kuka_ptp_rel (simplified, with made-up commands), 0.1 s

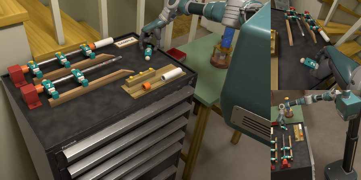R joints 54 47 -52 38 110 -66 -56, 616 -393 34, -13 25 -96, 84 53 3, 29, tips 15 16 124, 15 77 126, 7 44 74, -10 40 66, -21 39 59. Torso joints 890. Base. Camera 19 472 651, 47 -61 -64, -78 -63 2

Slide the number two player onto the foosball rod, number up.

PTP_REL {A1 -0.09, A2 -0.78, A3 0.21, A4 -1.46, A5 0.01, A6 0.03, A7 -1.05}
GRIP(23.0)
SET_thumb({thumb_x 0.0, thumb_y 1.2, thumb_z 0.0})
SET_index({index_x 0.0, index_y -1.1, index_z 0.0})
